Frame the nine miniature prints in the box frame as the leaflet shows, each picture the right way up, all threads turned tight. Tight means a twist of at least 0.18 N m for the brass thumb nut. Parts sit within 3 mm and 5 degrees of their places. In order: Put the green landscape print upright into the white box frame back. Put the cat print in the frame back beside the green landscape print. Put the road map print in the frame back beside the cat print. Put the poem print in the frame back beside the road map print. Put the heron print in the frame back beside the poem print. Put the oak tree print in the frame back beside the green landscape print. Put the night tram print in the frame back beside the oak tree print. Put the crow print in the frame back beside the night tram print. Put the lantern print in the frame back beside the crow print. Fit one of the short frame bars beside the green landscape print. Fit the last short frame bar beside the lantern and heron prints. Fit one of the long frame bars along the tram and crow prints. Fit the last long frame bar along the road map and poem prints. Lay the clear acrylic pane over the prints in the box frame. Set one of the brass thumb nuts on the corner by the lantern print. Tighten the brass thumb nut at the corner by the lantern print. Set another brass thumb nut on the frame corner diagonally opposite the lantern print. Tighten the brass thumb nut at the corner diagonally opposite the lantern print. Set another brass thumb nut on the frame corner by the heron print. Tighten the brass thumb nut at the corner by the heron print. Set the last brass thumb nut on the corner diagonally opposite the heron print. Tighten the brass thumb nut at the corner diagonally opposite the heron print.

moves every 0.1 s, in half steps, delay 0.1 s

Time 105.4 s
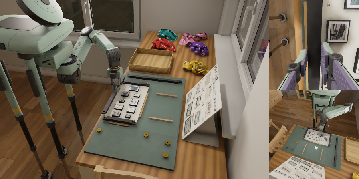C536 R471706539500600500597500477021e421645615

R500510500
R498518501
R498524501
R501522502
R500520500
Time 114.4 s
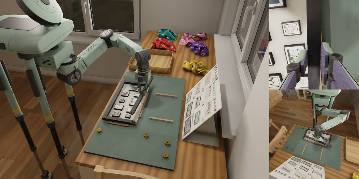C536 R513703524500600500596500470021e457645597

R496514491500492500500
R498508496500496500500
R499504498
hold
hold
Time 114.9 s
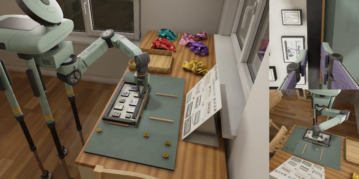C536 R512705522500600500597500477021e459644595

hold
R500510500e502512504
R500520500
R502524499
R502520499
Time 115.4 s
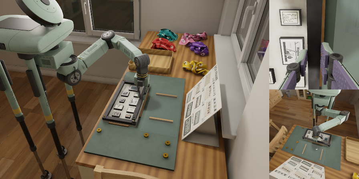C536 R512708522500600501597500476021e459646595

R500518500
R500518500
R499514498
R499508498
R500502500
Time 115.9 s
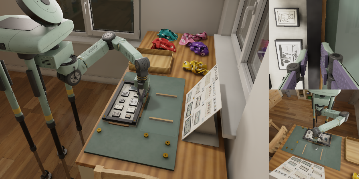C536 R512713522500600501597500477021e460648595

R501500502
R503500501
R502502499
R502504499
R502506499497500499500
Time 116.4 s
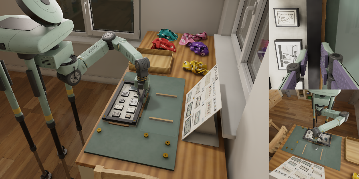C536 R512713522500600501597501477021e460648595

R502512499
R502516499
R502514499
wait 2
R502506499
R502502499
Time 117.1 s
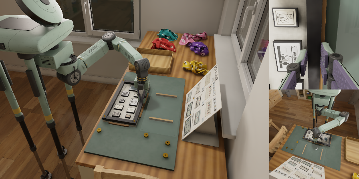C536 R512714522500600500597500477021e460649595

hold
R504502498
R504502500
R503502501
R501502502
hold
R499502503
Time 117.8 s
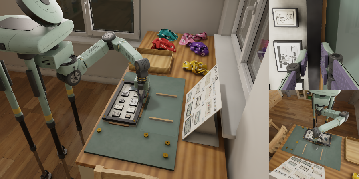C536 R512714522500600500597500477021e460649595

R498502501
R497502499
hold
R501500497
hold
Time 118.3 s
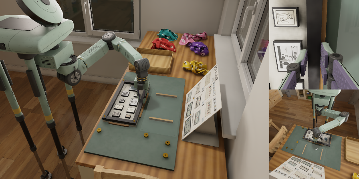C536 R512714522500600499597500477021e460649596

R503500497
R504500498
hold
R504500500
R503500501
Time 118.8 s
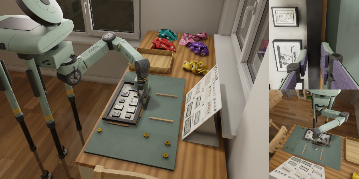C536 R512714522500600500597500477021e460649596

hold
R502506499
R502510499
R503510501502500499500
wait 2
R502502499502500499510
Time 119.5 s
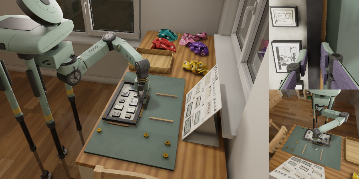C536 R512715522500600499597500477022e460650596

R502502499502500499507
hold
hold
R500496500
R500480500
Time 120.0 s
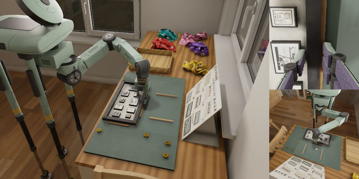C536 R512716522500600500597500477029e460650595

R502458499
R503430492496502500503
R506404478488506503508
R513384447470516506500e513498488
R519378421454526510511e531522481
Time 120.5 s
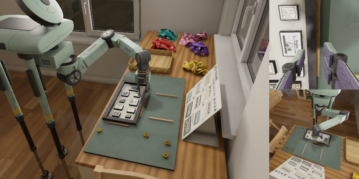C536 R513699518499600494596499474035e459645594

R520386416450530510500e538530476
R515394427452528509505
R509412444460522508500
R506428461466518506505
R505426465463520504500
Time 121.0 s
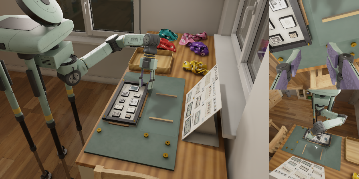C536 R517672501487590458589492454046e467649588

R504408464454524504509
R503380466441532505500
R504354472428538504511
R507346491418540501500
R510350509413538499509
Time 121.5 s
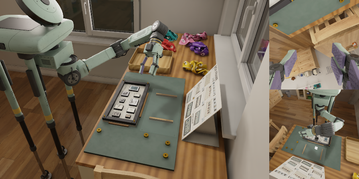C536 R518642493468560426575468442063e475656581

R515368531415534498500
R518382544416530500500
R524404557419526499500
R529420566423520497500
R533440571428516499500
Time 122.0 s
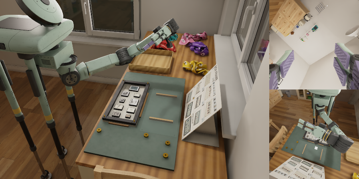C536 R522611504447501415559428462069e483664569

R534452572431514500500
R535472570437510500500
R537486569441506498500
R537496565446504501500
R535496559450504505500
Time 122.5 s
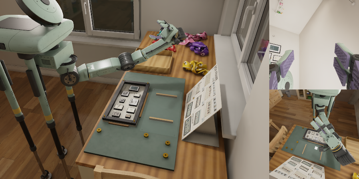C536 R531602522439458433555417502069e488668559

R529498549459504510500
R520498533472504510500
R509500518485502506500
hold
R501500502
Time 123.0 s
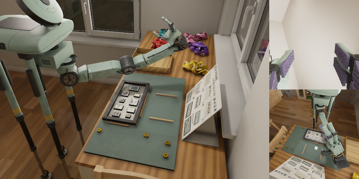C536 R536602531441439447560423522069e489672555

hold
hold
hold
R497498499498500501500
R496494500496502500500
R494490502494502496500
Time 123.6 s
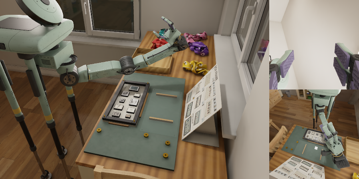C536 R536601531441438448560424523069e489673555

R491482504491502493500
R487476505486502493500e505492481
R486472508482504492500e506496478
R482470509479504491500e505494476
R477466514476504490500e505494476
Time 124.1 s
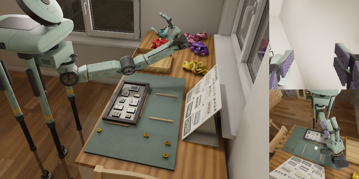C536 R533596533436436457556423530069e490671551

R477464518472506490500e506490467
R477462523468506490500e507486465
R476466525465508488500e504486462
R478468531461508490500e506484461
R480472536458510492500e504486457
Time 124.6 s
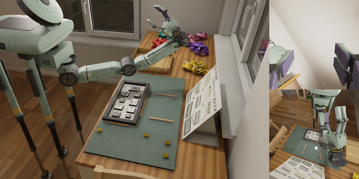C536 R527587538428434478551428548069e491668544

R482478540454510493500e504490453
R487488542452510494500e502488452
R493496546448512495500e500484448
R501506545447514498500e498484449
R508518544444516501500e497490441
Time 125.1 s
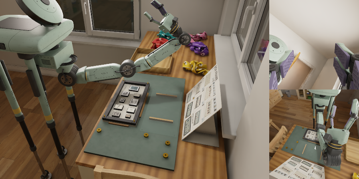C536 R524583549424437513552450569069e492665532

R517532541443516504500e495490440
R526544537442516507500e490486439
R532554530442518511500e490488435
R541568520441520514500e484492435
R548580506442522517500e487494436
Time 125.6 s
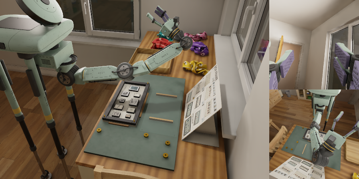C536 R530594559432449552564492576069e490662517

R553592493441524520500e483492433
R558602478443526524500e480492430
R559610460444526527500e477490434
R557614444447526528500e472492438
R552620427448528532500e473492433
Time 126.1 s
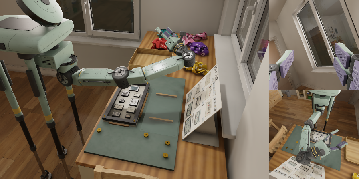C536 R544619554455473585574541553069e485660500

R548624411449530534500e465490432
R540626397452530535500e465494436
R530620388458530535500e467494440
R521620377459530536500e462496444
R509616369461530536500e462492449
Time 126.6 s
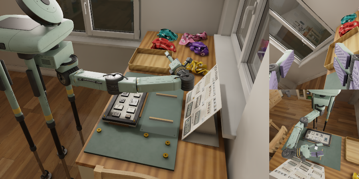C536 R554651529483501599563577510069e477659484

R497608367465530536500e460492450
R486602361467532535500e458492446
R477594365471530534500e457492453
R469586368474528532500e461494462
R463580373478528531500e461492464
